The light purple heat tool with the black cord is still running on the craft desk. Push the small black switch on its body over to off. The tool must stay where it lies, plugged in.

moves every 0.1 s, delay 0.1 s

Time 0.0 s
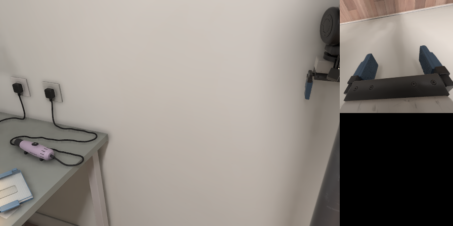C528 R609592439500600500405500532094e604460306

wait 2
Re500505497
hold
Re500509494
hold
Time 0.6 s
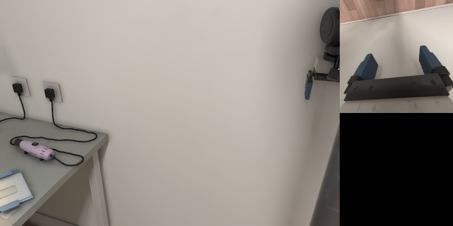C528 R609592439500600500405500532094e604462304

Re500510494
Re500511494
Re500511493
Re500510494
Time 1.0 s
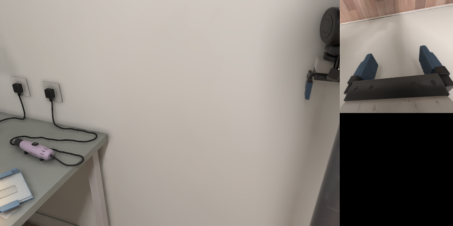C528 R609592439500600500405500532094e604466302

Re500510494
Re500511494
Re500511494
R499500500500500500460e500511495
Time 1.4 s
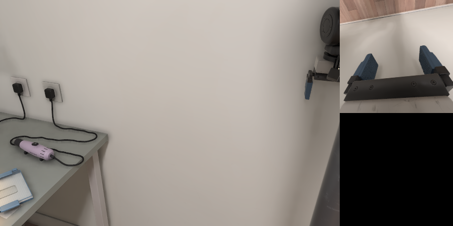C528 R609592439500600500405500532094e604471300

R492502502500500500460e502507498
R483504503500500500460
R471506505500501500500
R461509507500501500460
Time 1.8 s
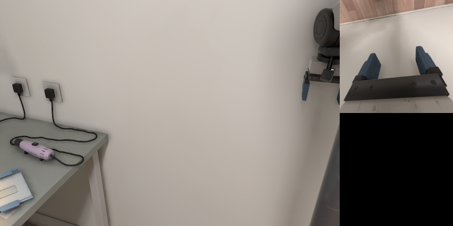C528 R602593440500600500405500533065e606473301

R453511509500501500460
R449511510500501501460
R446512510500501501464
R445512510
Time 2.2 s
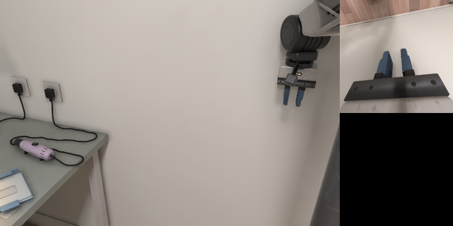C528 R581598444500600500406500534008e609472311

R445511510500501501500
R446511510
R446511510500501500500
R445511510501502500500e489504531
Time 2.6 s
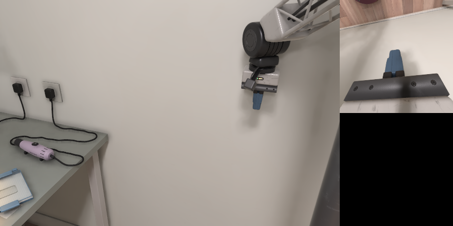C528 R558603448501600499406501535000e607471324

R445510510
R445511510500501501500
R445511511
R445511511500501501500
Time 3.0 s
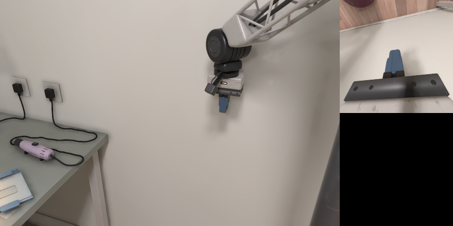C528 R535607453501600500407501537000e599473338

R446510510
R446510510500501501500
R445510511500502501500
R445511511
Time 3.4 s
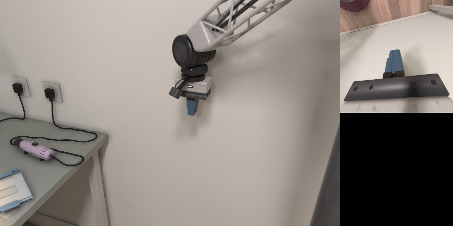C528 R512611457500600500408500539000e588475351

R445510511
R445510511500501500500
R445510511
R445510510500501501500
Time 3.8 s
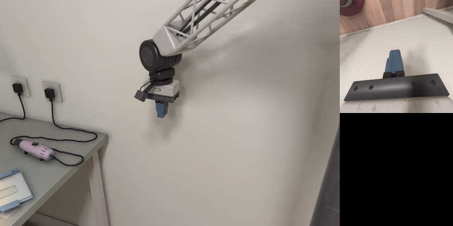C528 R489616462501600500408501540000e574479364

R445510510500501501500
R446511510e466518522
R446511511500501500500
R446510511501502501500
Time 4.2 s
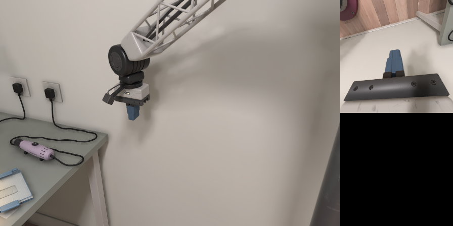C528 R465620466501600500409501541000e559486373

R446510510
R446511510500501501500
R446511510500501500500
R446510510500501500500
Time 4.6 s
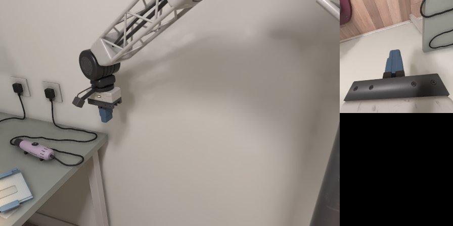C528 R442624470500600500410500543000e543494382

R446511510500501501500
R446512510500501501500
R446512510
R446512511500501500500
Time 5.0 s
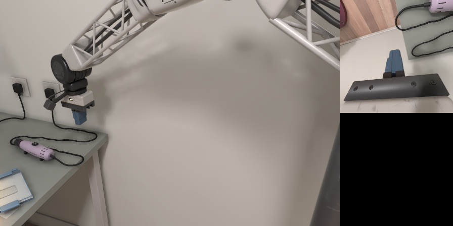C528 R419629475500600500410500544000e527504390

R447513510500502500500
R448515510
R451515509501501501500
R456515509
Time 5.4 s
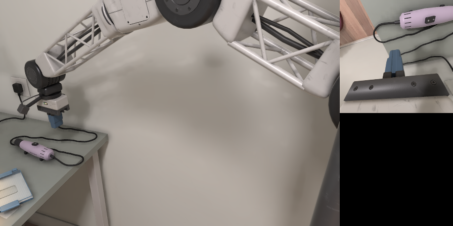C528 R397635479501600500411501546000e511517396

R464515508500501501500
R471516506
R481514503
R490513502
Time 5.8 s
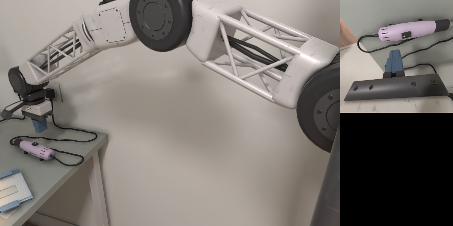C528 R385642481500600500412500547000e502527400

R496507501
R499503500
hold
hold
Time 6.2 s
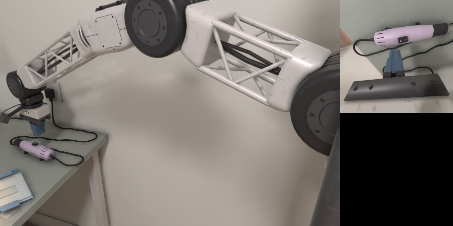C528 R383643482500600500412500547000e501529401

R498505498
R495510495
R494513494
R494513495
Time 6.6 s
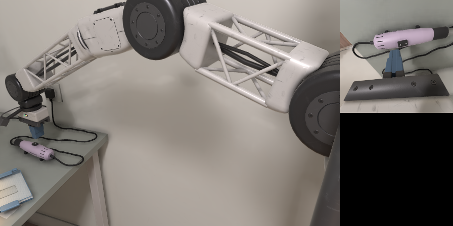C528 R382647480500600500412500547000e499530400

R496513497
R497511498
R499508499
R500507499
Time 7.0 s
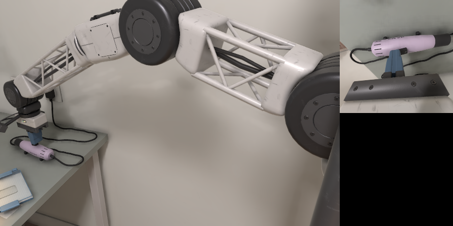C528 R380651479500600500412500547000e497533401

R501506500
R502505499
hold
hold
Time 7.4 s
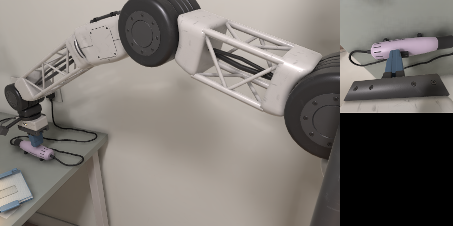C528 R381653479500600500412500547000e497533401

R500501500
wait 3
R500493500
R500484500500500500540
R500472500500500500540
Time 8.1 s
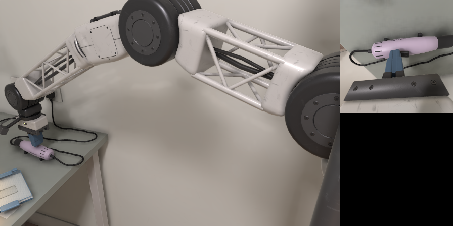C528 R381650479500600500412500547000e498532400

R500465500500500500540e508488494
R499460500500500500540
R500460500500500500540
R500469500500500500540
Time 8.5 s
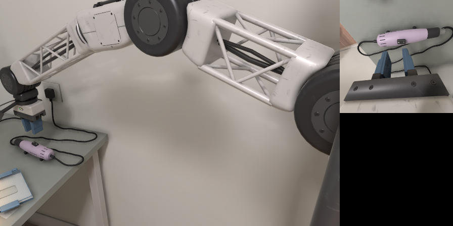C528 R381634479500600500412500547042e501526398

R500478500500500500540
R500488500500500500537
hold
hold
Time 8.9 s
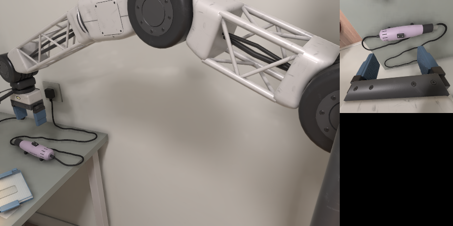C528 R381628479499600500412500547094e503523397

hold
hold
hold
hold
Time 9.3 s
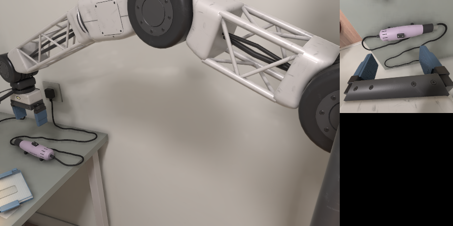C528 R381628479500600500412500547094e503523397

hold
hold
hold
hold
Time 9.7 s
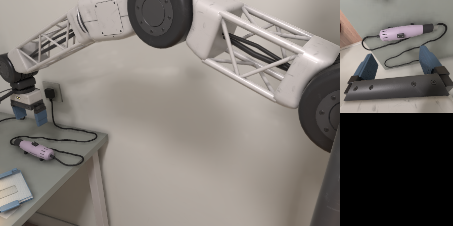C528 R381628479500600500412500547094e503523397

done
